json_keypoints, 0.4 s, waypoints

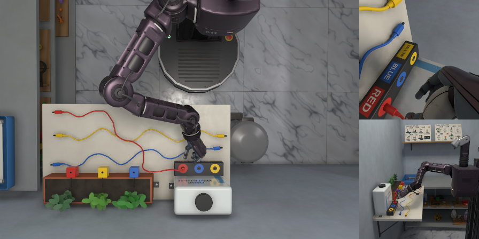R 573 -93 104, 73 -42 -54, 44 89 -9, 14, tips 12 20 104, 13 58 105, 5 37 62, -9 34 54, -18 34 48. Base. Camera 399 -159 1207, 2 2 -100, 0 100 2
{"arm": {"points": [485.3, -42.9, 169.0, 565.6, -108.4, 106.0, 580.8, -77.6, 102.8], "thumb": [12.4, 20.4, 104.3], "index": [12.7, 58.2, 105.1], "middle": [5.3, 36.7, 62.3], "ring": [-8.5, 34.2, 54.0], "little": [-18.4, 33.7, 48.2]}, "base": [0.0, 0.0, 0.000]}

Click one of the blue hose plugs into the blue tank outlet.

{"arm": {"points": [482.2, -30.7, 214.4, 529.3, -79.8, 114.0, 551.3, -53.4, 117.4], "thumb": [12.5, 20.3, 104.5], "index": [12.8, 58.5, 104.9], "middle": [5.2, 36.9, 62.4], "ring": [-8.6, 34.2, 54.3], "little": [-18.2, 33.7, 48.6]}}
